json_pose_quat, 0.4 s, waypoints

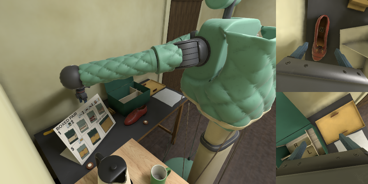R 730 47 1085, 39 0 -92, 0 -100 0, 110. L 701 680 936, -1 -1 -100, -97 -24 1, 90. Base. Camera -415 813 1707, 72 -44 -53, -51 -86 1
{"right": {"position": [0.730, 0.047, 1.085], "rotation": [0.002, 0.980, -0.001, 0.198], "gripper": 0.110}, "left": {"position": [0.701, 0.680, 0.936], "rotation": [0.005, 0.786, -0.618, -0.002], "gripper": 0.090}, "base": [0.000, 0.000, 0.000]}

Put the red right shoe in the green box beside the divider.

{"left": {"position": [0.702, 0.693, 0.923], "rotation": [0.002, 0.786, -0.618, -0.002]}}
